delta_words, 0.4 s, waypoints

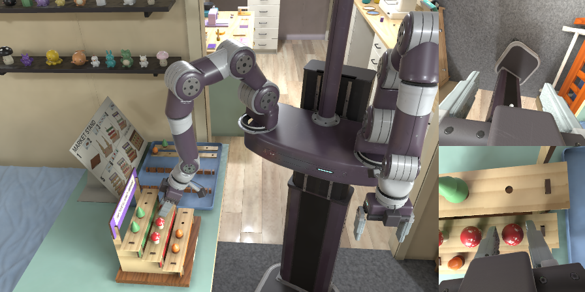R -223 907 904, -47 88 0, -1 0 100, 43. L 377 742 625, 0 100 0, -100 0 9, 94. Base. Camera 1054, -2 59 81, 100 4 0

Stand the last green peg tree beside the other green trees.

R right 2 up 53 away 37 cw 4 tipleft 1 L right 0 B500500500
